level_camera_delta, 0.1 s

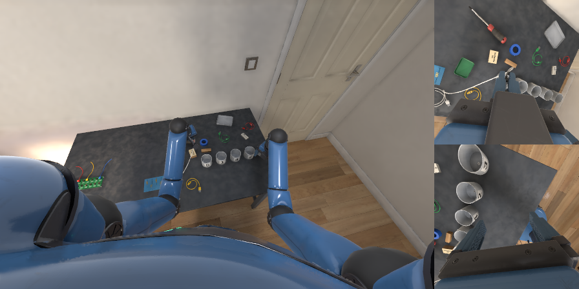R 259 727 395, 0 100 5, 67 3 -74, 94. L -148 668 503, 5 91 42, 89 -23 39, 10. Base. Camera 918, 0 82 57, 100 0 0

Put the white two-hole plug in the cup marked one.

R500499499500500500500 L500499499500500500490 B509496500
